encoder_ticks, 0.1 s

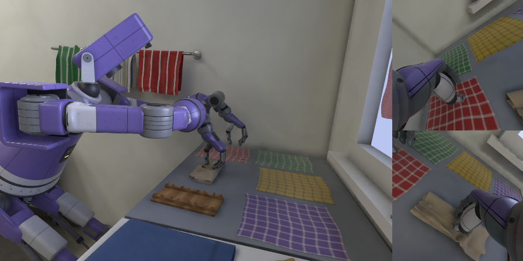R joints 126 -7 -90 71 -115 86 -91, 558 162 812, -20 8 -98, 97 -15 -21, 17, tips 15 31 124, 21 63 126, 4 63 125, -12 64 121. L joints 99 53 -41 83 57 -78 19, 655 354 863, 0 0 -100, -100 -2 0, 30, tips 15 -24 124, 21 -69 126, 4 -69 125, -13 -69 122. Torso joints 260. Base. Camera 593 -818 1157, -11 97 -21, 99 12 6
3485,1974,1018,2855,739,3022,1010,17,15,31,124,21,63,126,4,63,125,-12,64,121,3179,2648,1578,2993,2697,1160,2260,30,15,-24,124,21,-69,126,4,-69,125,-13,-69,122,260,0,0,2048

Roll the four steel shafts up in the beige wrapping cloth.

3484,1977,1017,2889,739,3035,1038,18,15,31,125,21,62,125,4,64,125,-12,64,121,3180,2648,1578,2992,2697,1160,2260,30,15,-24,124,21,-69,126,4,-70,125,-13,-70,122,260,0,0,2048
